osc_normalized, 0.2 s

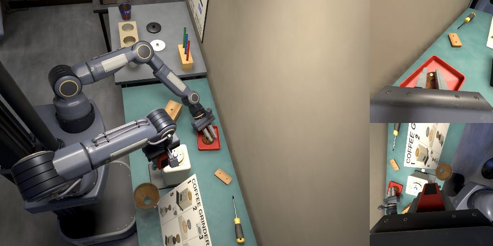R 386 -201 389, 0 1 -100, -94 -35 0, 42. L 670 22 36, 39 -68 -62, -87 -50 0, 20. Base. Camera 338 -600 1281, 15 50 -85, 98 -20 5

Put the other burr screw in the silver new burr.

[0.000, 0.000, 0.000, 0.000, 0.000, 0.000, 0.42, 0.004, -0.011, -0.024, 0.000, 0.000, 0.000, 0.64, 0.000, 0.000, 0.000]
